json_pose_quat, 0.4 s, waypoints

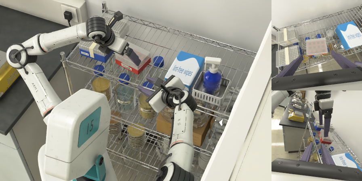R 360 314 85, -21 85 -48, 89 37 26, 36. L 327 478 93, 38 28 -88, 59 -81 0, 128. Camera 29 -703 1310, 18 62 -76, 95 -32 -4
{"right": {"position": [0.360, 0.314, 0.085], "rotation": [0.349, -0.422, -0.751, -0.369], "gripper": 0.036}, "left": {"position": [0.327, 0.478, 0.093], "rotation": [0.074, -0.922, -0.301, -0.230], "gripper": 0.128}}

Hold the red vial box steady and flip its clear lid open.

{"right": {"position": [0.361, 0.366, 0.064], "rotation": [0.410, -0.498, -0.624, -0.442], "gripper": 0.021}}
